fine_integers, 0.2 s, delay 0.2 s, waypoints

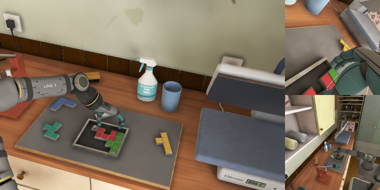R 525 -48 928, 0 0 -100, 29 -96 0, 61, tips 12 2 105, 18 76 106, 3 76 105. Base. Camera -159 -302 1656, 76 16 -62, 26 -96 8
52531,-4803,92824,-31047,-4527,-70,6117,1222,234,10460,1768,7597,10558,338,7626,10529,0,0,0

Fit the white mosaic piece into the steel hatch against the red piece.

60380,223,92221,-29491,-10717,-42,6166,1206,196,10455,1763,7568,10553,342,7652,10530,48,86,-3
